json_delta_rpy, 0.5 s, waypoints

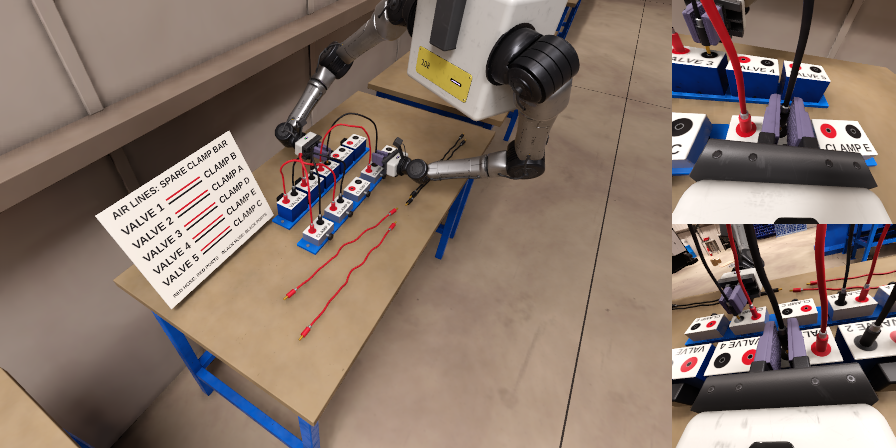R 287 -279 108, -49 87 -9, 87 49 1, 12. L 111 -214 81, 41 -91 -9, -91 -41 0, 12. Base. Camera 772 719 885, -33 -62 -71, -89 46 1

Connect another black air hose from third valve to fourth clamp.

{"right": {"position": {"x": -1.0, "y": -0.4, "z": -7.2}, "rotation": {"roll": -0.1, "pitch": 0.0, "yaw": 0.0}, "grip": 0.00}, "left": {"position": {"x": 0.0, "y": 0.3, "z": -7.0}, "rotation": {"roll": 0.2, "pitch": 0.0, "yaw": 0.0}, "grip": 0.00}}
